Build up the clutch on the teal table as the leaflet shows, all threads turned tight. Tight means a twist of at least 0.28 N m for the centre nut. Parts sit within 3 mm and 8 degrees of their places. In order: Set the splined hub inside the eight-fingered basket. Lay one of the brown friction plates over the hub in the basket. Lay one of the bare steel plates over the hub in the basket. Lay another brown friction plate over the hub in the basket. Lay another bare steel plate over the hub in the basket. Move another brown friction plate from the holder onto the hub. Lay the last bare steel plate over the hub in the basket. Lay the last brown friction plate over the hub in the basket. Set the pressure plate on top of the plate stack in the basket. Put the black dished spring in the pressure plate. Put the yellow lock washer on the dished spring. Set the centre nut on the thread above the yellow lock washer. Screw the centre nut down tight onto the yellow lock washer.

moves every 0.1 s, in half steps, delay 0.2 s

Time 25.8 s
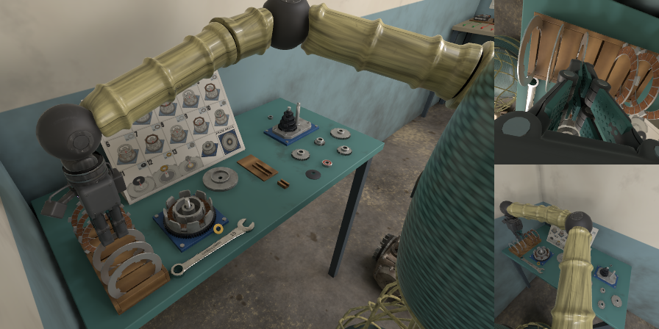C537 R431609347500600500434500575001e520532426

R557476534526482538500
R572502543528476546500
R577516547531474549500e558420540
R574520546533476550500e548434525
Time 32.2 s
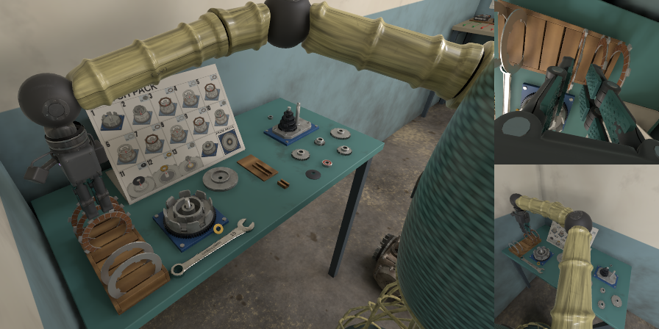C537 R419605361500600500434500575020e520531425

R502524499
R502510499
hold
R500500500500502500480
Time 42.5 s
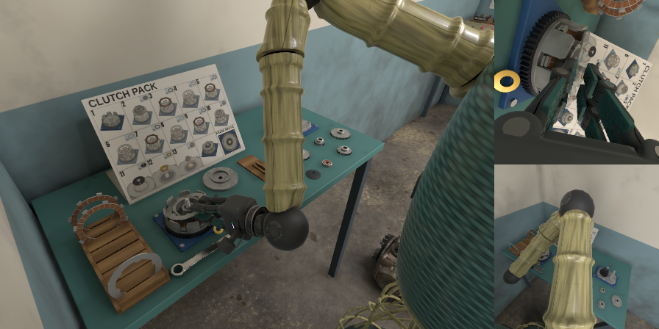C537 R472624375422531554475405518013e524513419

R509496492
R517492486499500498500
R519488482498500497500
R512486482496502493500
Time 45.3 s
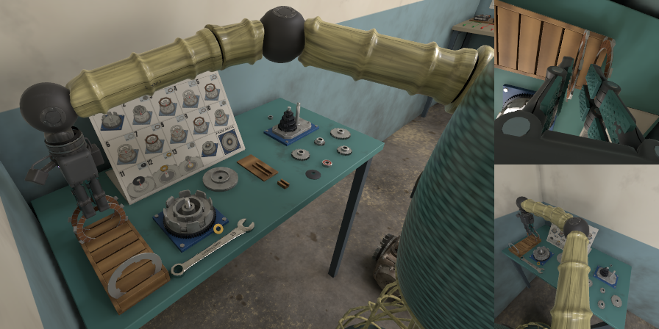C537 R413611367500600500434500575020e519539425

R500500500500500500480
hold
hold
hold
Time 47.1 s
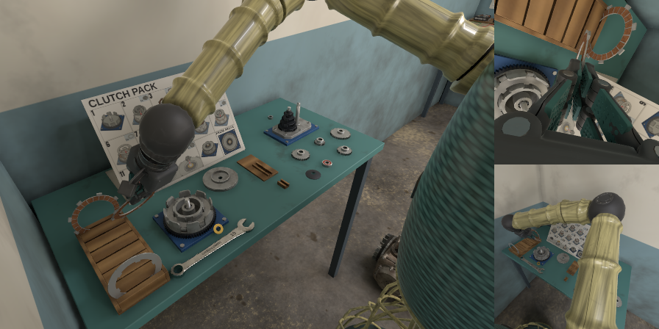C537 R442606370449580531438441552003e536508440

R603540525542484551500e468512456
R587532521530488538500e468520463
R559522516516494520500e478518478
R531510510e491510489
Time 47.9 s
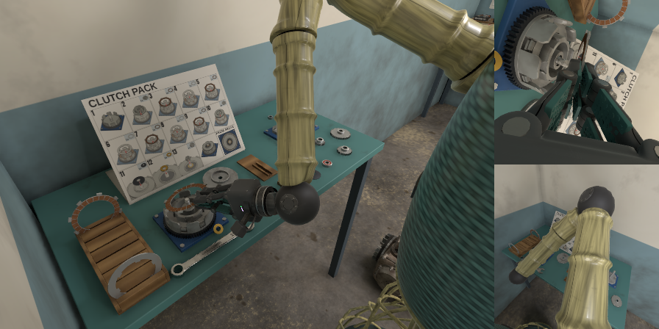C537 R473617377414531541472405514003e531508431

hold
R500510500501500502500
R497520499
R497526499
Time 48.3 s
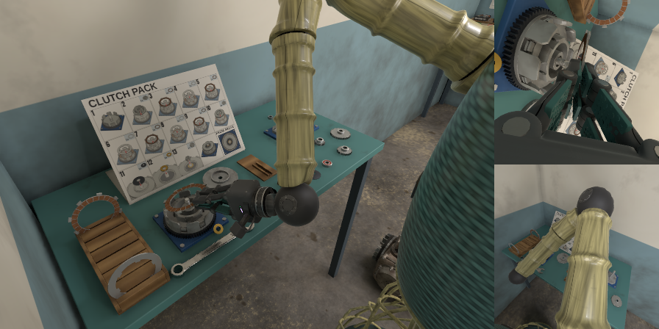C537 R473617377415531542472405514003e531508431

R500526500
R503520501
R502512499500500500510
R499504498500500500507
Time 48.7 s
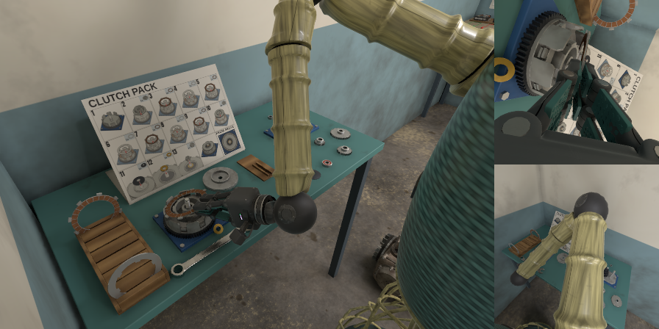C537 R473623377414530542473405513003e528513430

hold
R500500500
hold
hold
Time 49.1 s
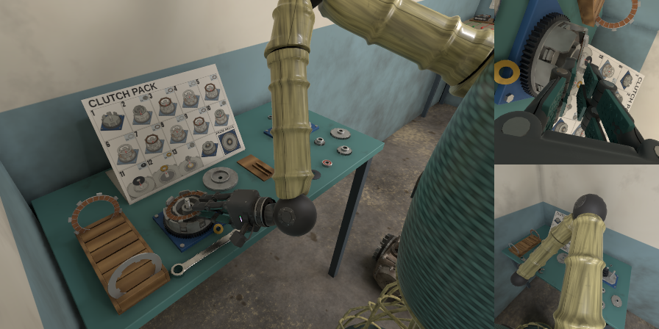C537 R473624377414530542473405513013e528514430

hold
R511496495
R521490488
R524486479497502495500
R515482468491506487500
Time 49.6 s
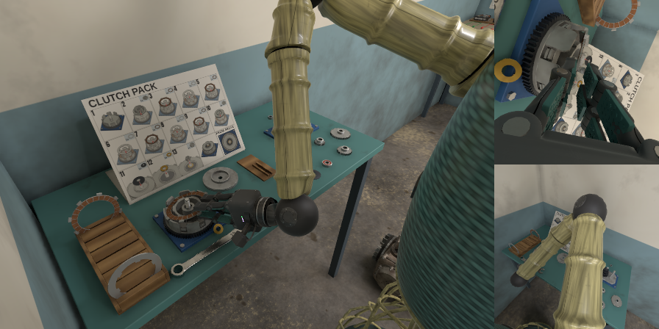C537 R475623376414530542473405514013e528513429

R481474450476512468500
R445466433463518452507
R432462430457520442500
R434466431453518440500
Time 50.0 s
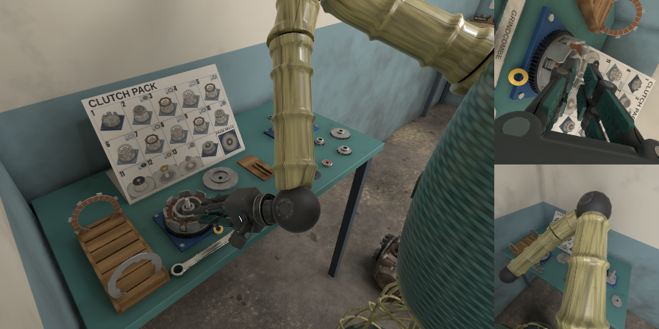C537 R471617365428555542455417532013e531510433

R433464429450518440500e497542524
R432464428450520440500e479564509
R427466424451520441500e461582485
R424470416455518444500e449592460
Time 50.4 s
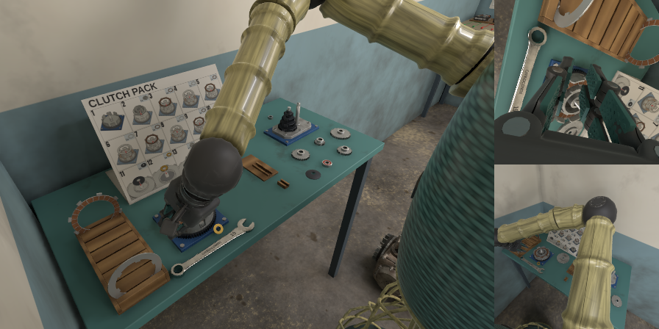C537 R457610350468592523433461563020e530518437

R438482429468512459500e453574447
R454494446481506479500e468542452
R477500472e484518472
R494500492
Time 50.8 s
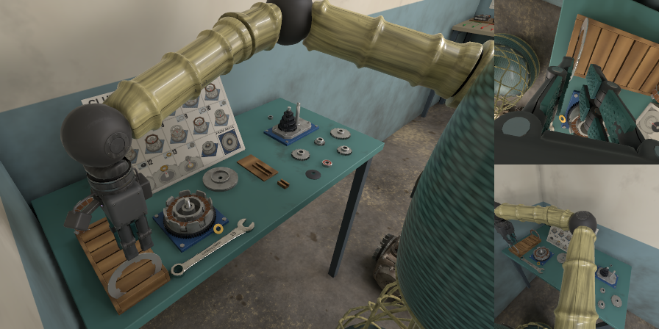C537 R444605335500600501433499575020e521532427

hold
R498500501500502500500
hold
hold
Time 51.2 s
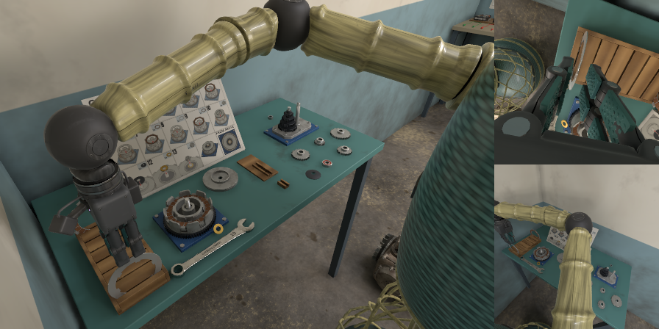C537 R443605334500600500434500575020e520533426

R501522502
R501540502
R500538500
R499524498
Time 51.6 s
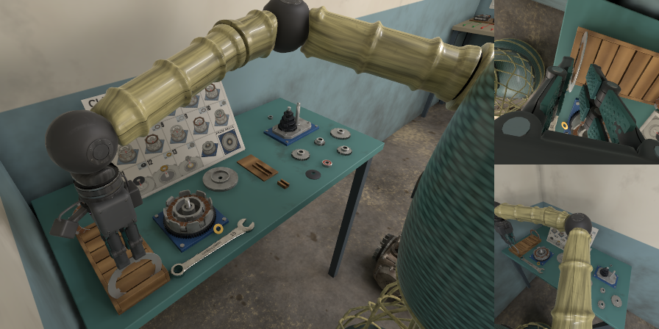C537 R443609334500600500434500575020e520534425

hold
R500502500
R500500500500500500480
hold
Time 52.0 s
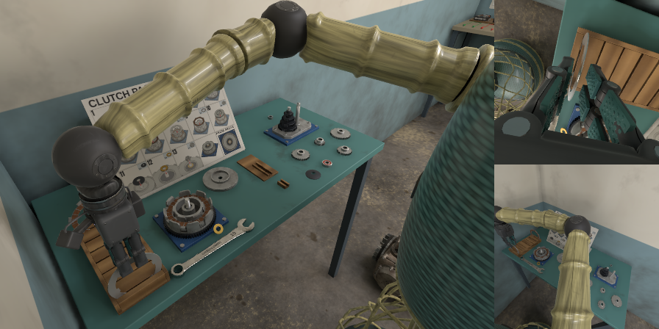C537 R443613334500600500434500575020e519537425

hold
hold
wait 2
R500472500
R502448503501498504500
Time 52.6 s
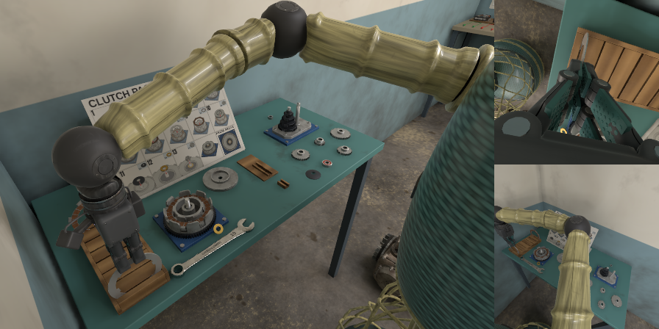C537 R443613334500600500434500575001e519537425

R516442516504490514500
R529452533509480528500
R543478553515468543500
R552504566516460552500e568454594
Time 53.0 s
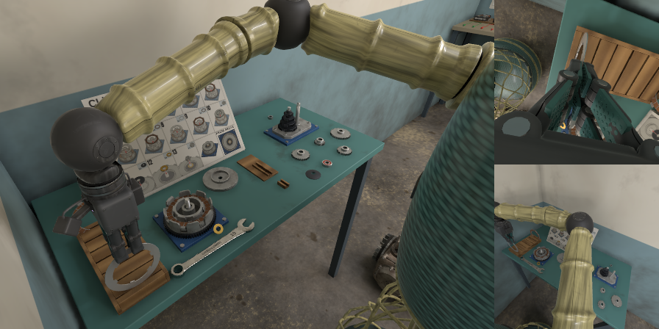C537 R444605335495600501432496573001e522531428

R554518570517458554500e572468596
R552522566517460554500
R546522561517462551500e564474570
R542522556515464548500
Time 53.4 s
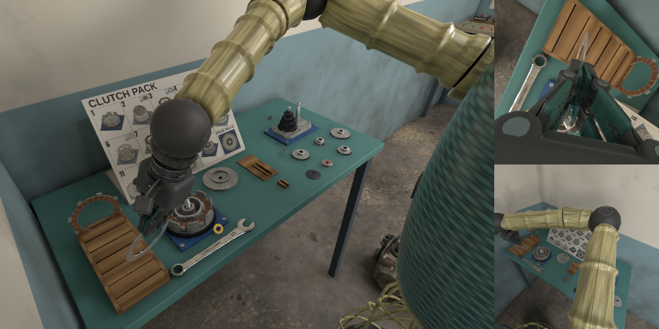C537 R454604349457590506423460550001e536520446

R538522556514464546500
R533524560513466544500
R530524562515468543500
R530524562515468543500
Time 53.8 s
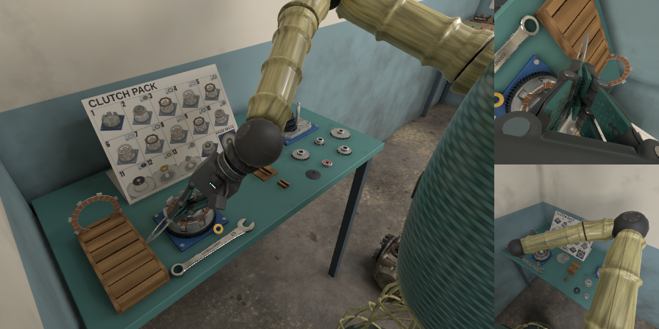C537 R465609363423564497437425519001e553524468

R528524568512468543500
R526524571511470541500
R522522565508480530500e594572565
R516516549505488518500e566538538
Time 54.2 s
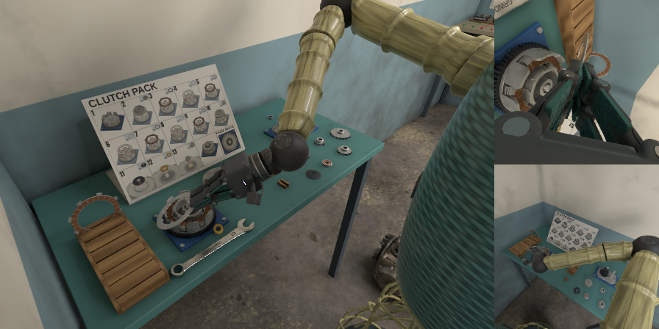C537 R471614378409538482461408498001e574543488

R505508526
hold
R498502501
R498500501501500502500
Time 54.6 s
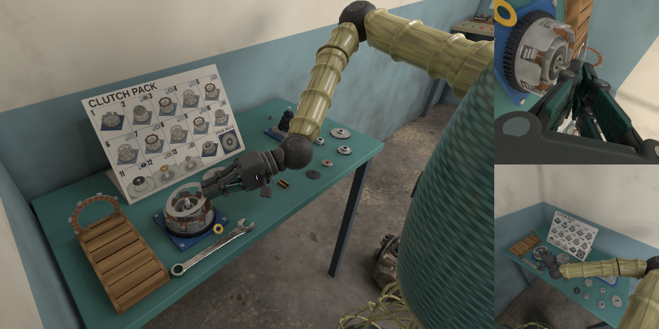C537 R474617386407528475473404492001e583547493

hold
hold
R501508504500498500500
R498516508498496501500
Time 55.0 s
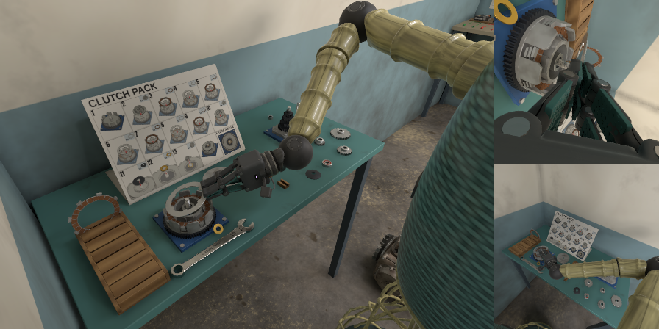C537 R474617387407528476473404492001e584548493

R500522507
R501522502
R501518497
R499512498502500499510
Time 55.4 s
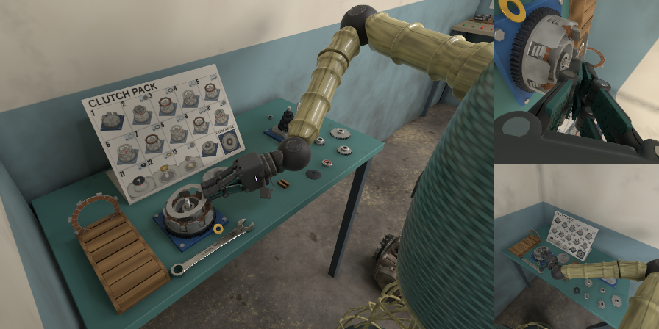C537 R474620388407527474474404492001e585551494

R500506500502500499507
hold
hold
hold
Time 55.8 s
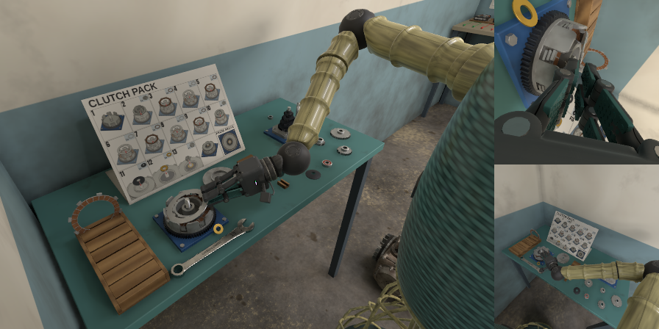C537 R474623388407527474474404491013e585553494

hold
R511496502
R521492505499500498500
R524486508498502497500
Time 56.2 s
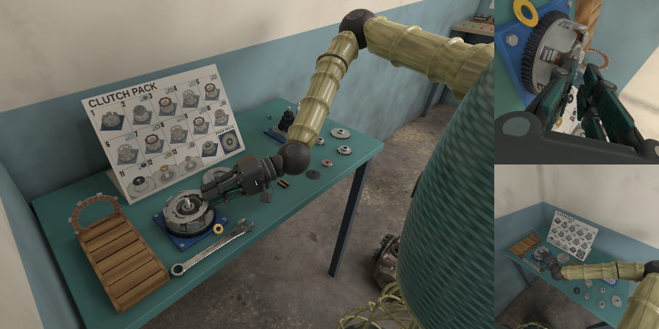C537 R474623388407528474474404491013e585553494

R513480506497508492500
R474472498494522480500
R436466487490534471507
R421468483487540463500
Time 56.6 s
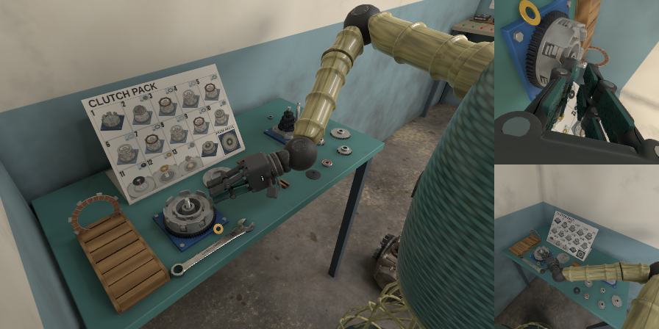C537 R478621390408530476471405494013e588549495

R424474484488542460500e400392413
R430474485487542458500e414402411
R432478485484540458500
R430478485483538461500e437434420
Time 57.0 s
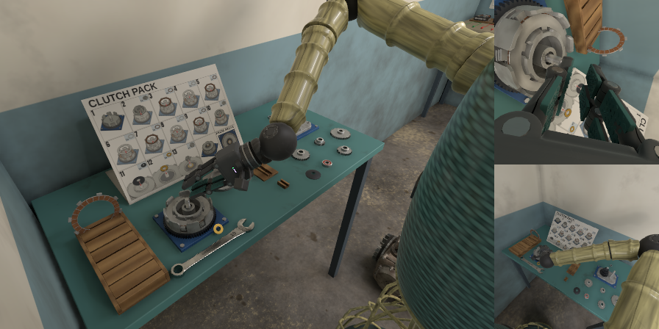C537 R463614387414552497449415514020e567527480

R428480483482538459500e442492445
R427480484482536455500e441556470
R424484484479534454500e436592473
R418486482479530454500e429576451
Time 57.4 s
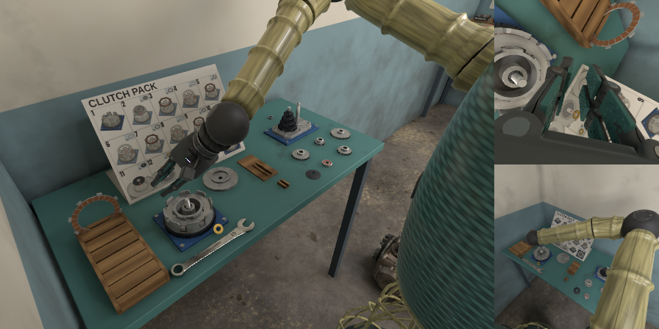C537 R446609383440579512432441545020e549520463

R415484477480526453500e423548424
R416482475483522456500
R419488480486518461500
R422492485489514469500
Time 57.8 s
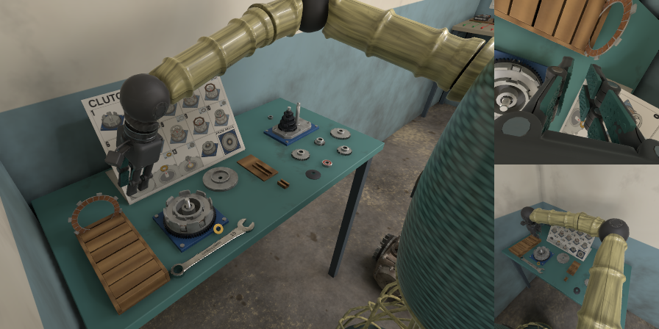C537 R430606380470595509429472565020e537531453

R428494486491512475500
R439498488496508486500
R456502491499504496500
R477502498
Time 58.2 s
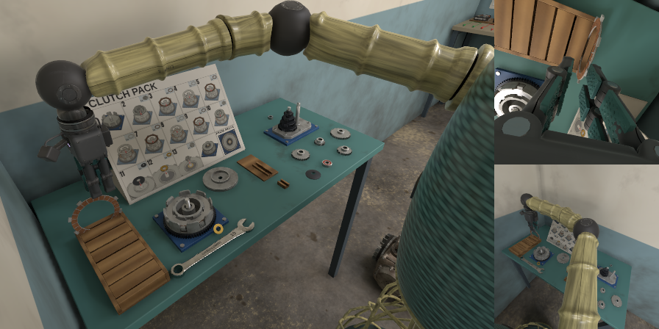C537 R414603375498600500433498574020e522539431

hold
hold
hold
R498522501
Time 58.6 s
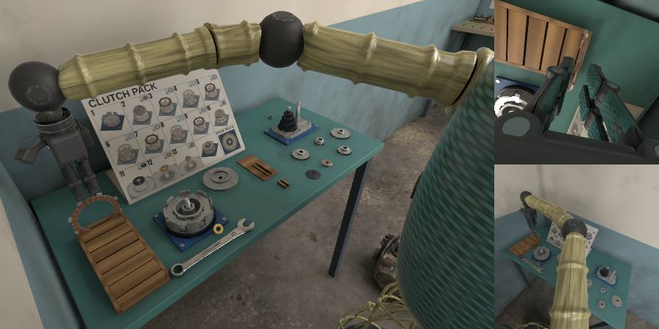C537 R408604374500600499434501575020e518541423

R499540503
R501538502
R500524500
R502512499
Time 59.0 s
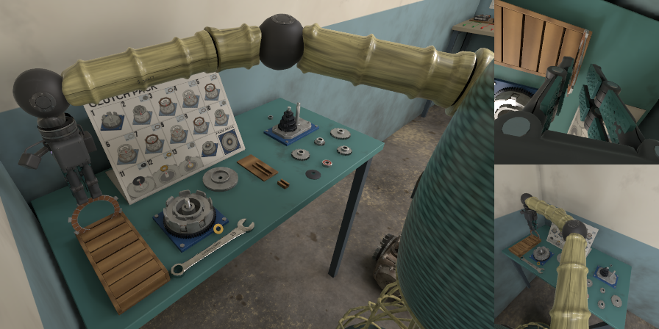C537 R407608374500600500434500575020e518544424

hold
hold
R500498500502500499480
hold
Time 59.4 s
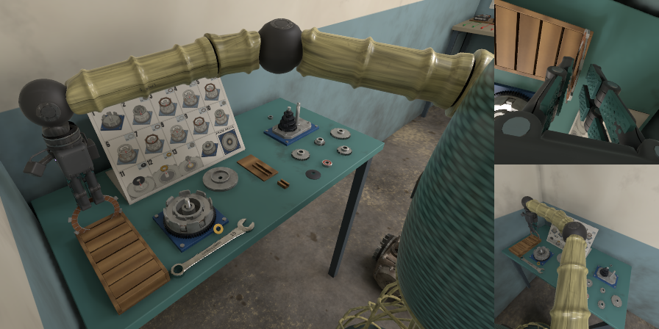C537 R408612374500600500434500575020e518545424

hold
hold
hold
hold
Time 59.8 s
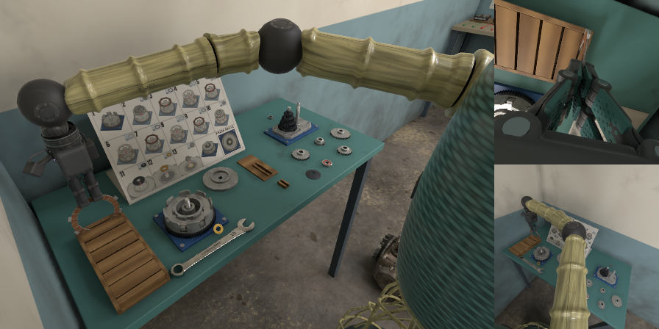C537 R408612374500600500434500575003e517545423

R500472500
R504446499502500503500
R528442498509496513500
R554456498517492522500
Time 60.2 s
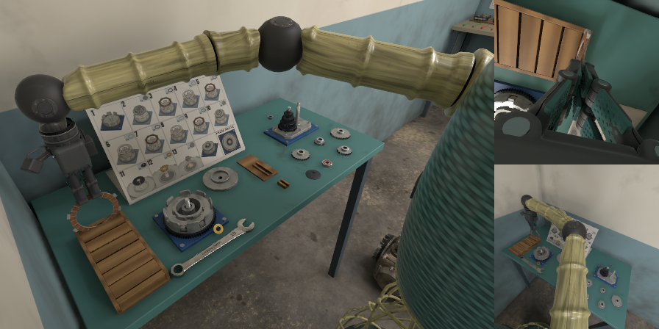C537 R408606374499600501434499575003e518542424

R572480500523490530500
R579502500525488534500
R583516498528486534500
R588520499531486539500e543440539
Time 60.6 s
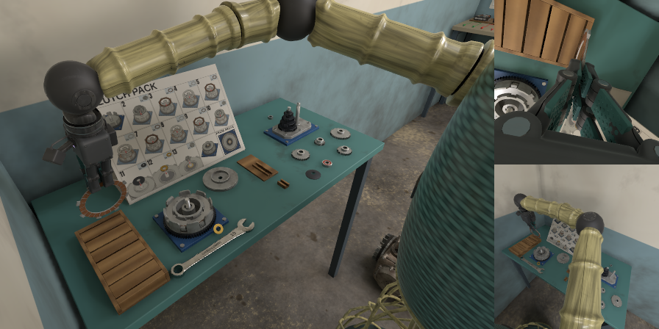C537 R422601374476596517432471568003e529526439

R598526499535486544500e538440525
R602530501537484548500e527448508
R603534503541482550500e510466493
R605538506542482551500e493484478
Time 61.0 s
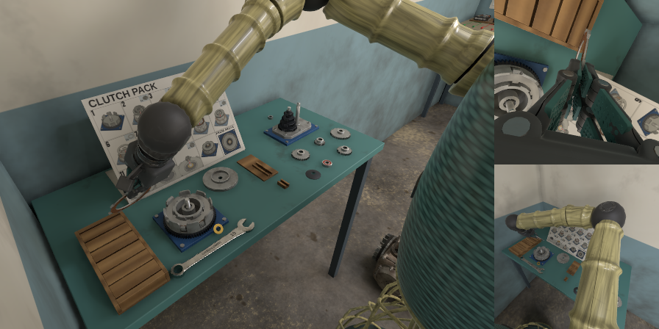C537 R443607374443574535442434547003e537514445

R612542512543484553500e474504465
R605538514537486548500
R582526510523492530500
R549516508512498514500
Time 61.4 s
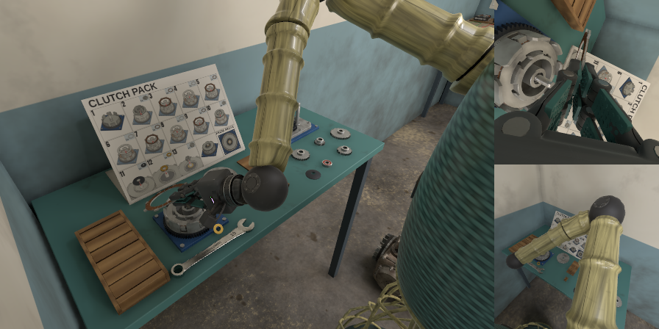C537 R464614376418539542466408520003e535512441

R519508504505500504500
hold
hold
hold
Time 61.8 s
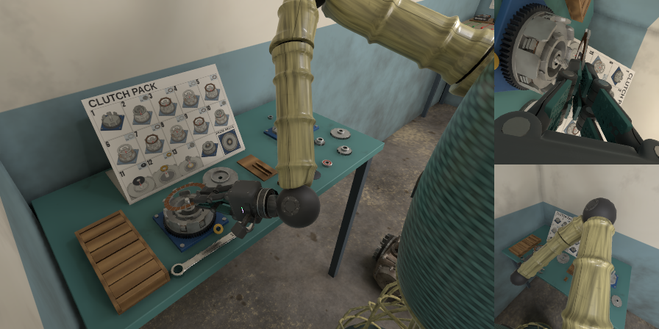C537 R473617378413527541475404512003e532515437

hold
R502508496502502503500
R503518493503502505500
R501526494
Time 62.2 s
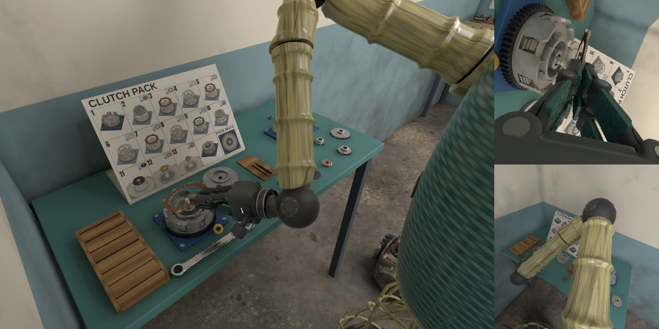C537 R473617378413527542476404512003e532515437

R500526500
R501520502
R502512499500500500510
R499506498500500500507
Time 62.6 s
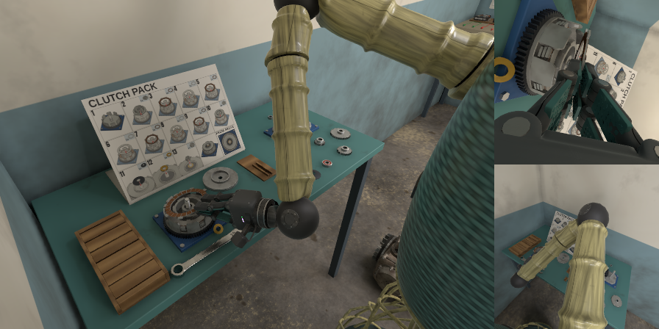C537 R473623377413525543478403511003e528521435

R500502500
hold
hold
hold
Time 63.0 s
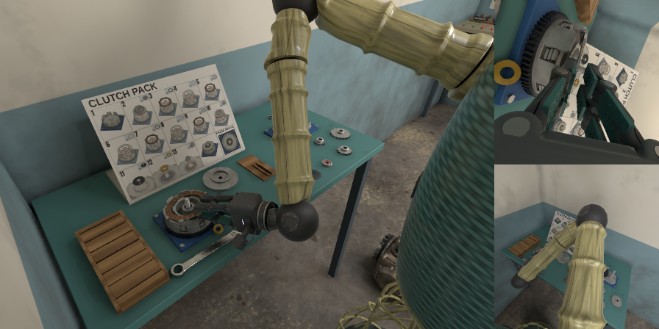C537 R473624377413525543478403511013e528522435

R510496493
R522492490
R529486493497500495500
R528484505493500486500e524466522
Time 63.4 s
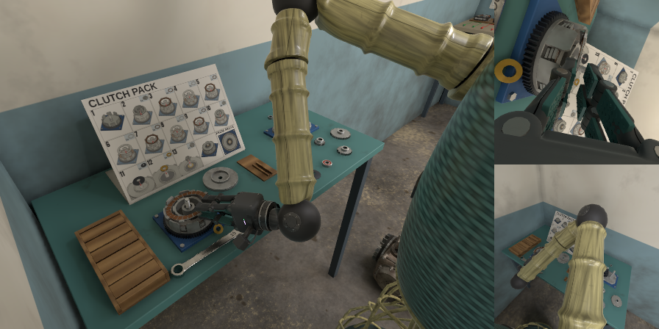C537 R476623376413525543478403511013e527522434

R516484538484502470500e557416541
R502484568477502455500e593394567
R497486582472502447540
R497494582468502442540
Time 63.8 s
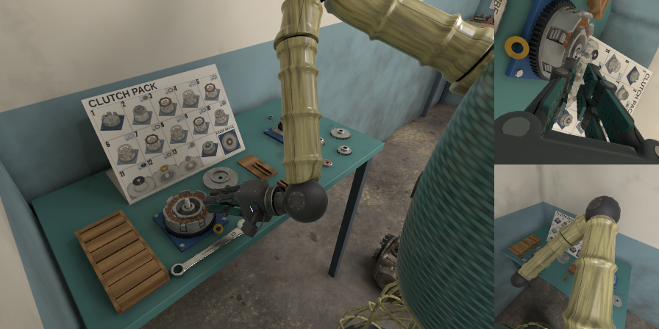C537 R479620383421547540458412521013e539507443

R496500580467502440540
R493502572469500444536e587478569
R491502566472500447500e572534586
R493510572473502448500e557584596
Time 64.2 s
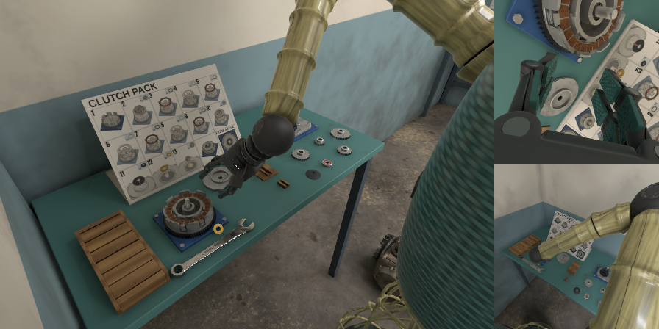C537 R478620401451583526426444538068e562496461

R495522583472502447500e543594582
R498528583472502447500e522582555
R498530569478500460500
R498530552488500475500
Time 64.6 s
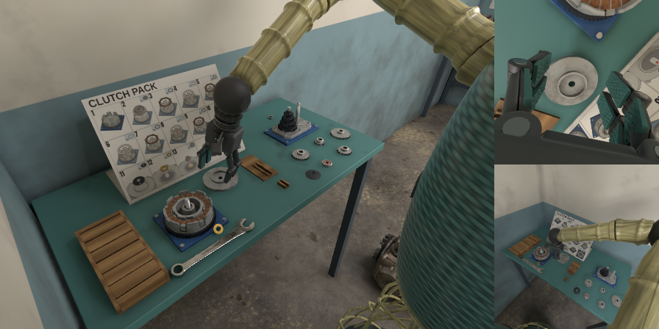C537 R477623416483598509414481547072e571509475

R501522531495500489500
R502508511
hold
hold
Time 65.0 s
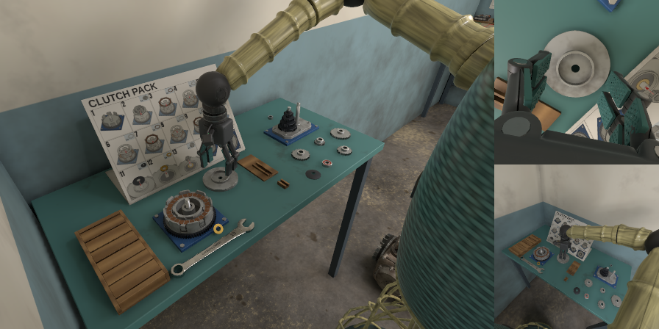C537 R477628426500600499412500547072e572520481

R499500498502500499500
hold
R499508498
R501528497
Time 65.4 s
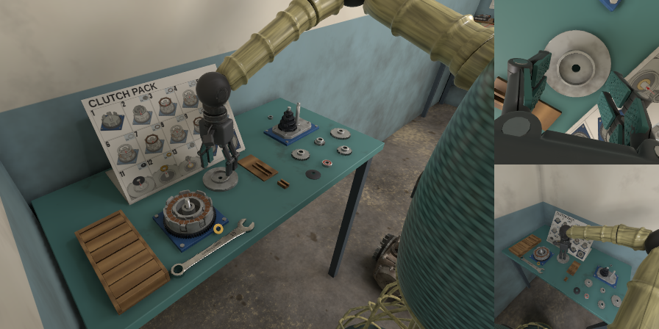C537 R477628425500600500412500547072e572520481

R501542497
R499536498
R500522500
hold
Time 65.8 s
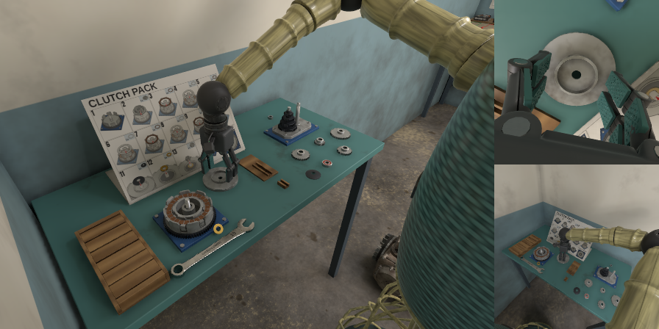C537 R477634425500600500412500547072e570523481

R500502500
R500500500500500500460
R500500500500500500460
R500500500500500500460
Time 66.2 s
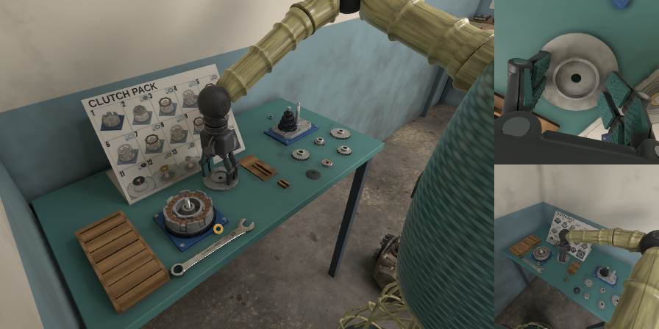C537 R477636425500600500412500547072e569525481

R500500500500500500460
R499500498500500500490
R499500498500500500490
R500500500500500500490
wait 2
